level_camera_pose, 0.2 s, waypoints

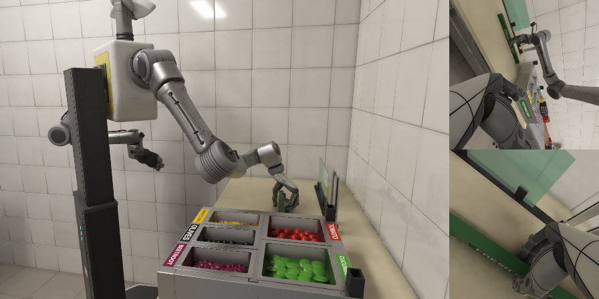R 230 466 1083, -24 97 4, 95 24 -20, 34, tips 14 26 134, 26 76 136, 7 76 135, -11 44 71. L -333 276 1166, 3 -24 -97, -90 -43 8, 104, tips 9 10 133, 25 -112 135, 6 -113 135, -11 -113 131. Base. Camera 490, 0 21 98, 100 1 0
R558617521476597504595524480034t500500500i500500500m500500500r500500500 L417569541503476403410457508104t500500500i500500500m500500500r500500500 B500500500

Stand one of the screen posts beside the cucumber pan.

R558613521476597504595524480034t500499500
